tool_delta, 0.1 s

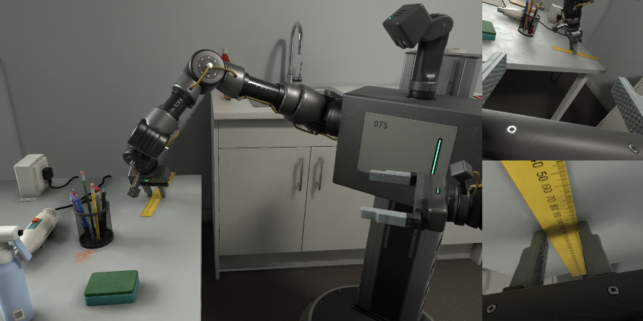R -258 512 999, 3 86 52, -100 0 5, 33. L 252 302 601, -90 7 43, 41 -21 89, 110. Camera 528, 1 37 93, 100 -2 0

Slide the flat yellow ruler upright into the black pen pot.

R500500500500500500468 L500500500
